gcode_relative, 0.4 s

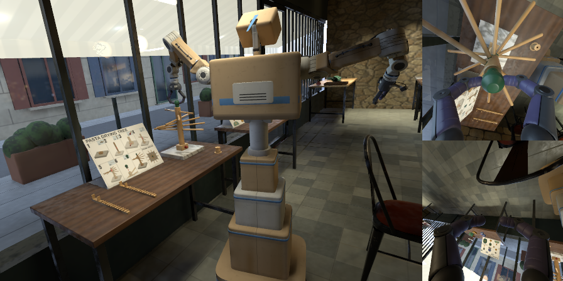R 244 -587 337, 53 16 -84, -72 60 -34, 23, tips 0 -20 130, 0 19 130. L 240 602 356, 0 0 -100, 14 -99 0, 30, tips 0 24 129, 0 -23 129. Base. Camera -1306 -246 582, 89 36 -28, 35 -93 -8

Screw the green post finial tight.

T1 G91 G1 X0.0 Y0.0 Z0.0 A0.0 B0.0 C0.0 S22.6
T2 G91 G1 X-0.4 Y0.2 Z0.1 A0.0 B0.0 C-0.8 S31.8
T2 M100 (thumb) 0.0 16.3 6.5
T2 M100 (index) 0.0 -23.2 10.9
